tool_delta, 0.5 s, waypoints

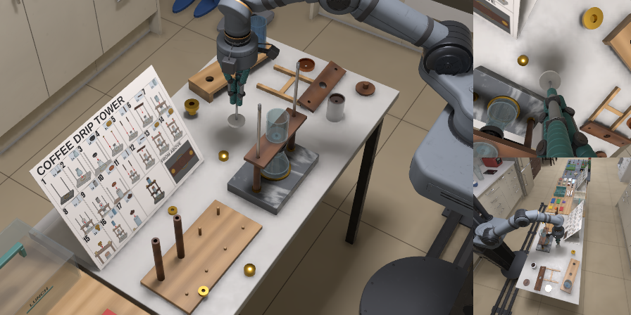R 2 1215 1291, -1 100 0, -66 0 75, 4. Base. Camera 1369, 0 74 67, 100 0 0

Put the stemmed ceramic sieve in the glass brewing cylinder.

R545413364500500500497 B500500500
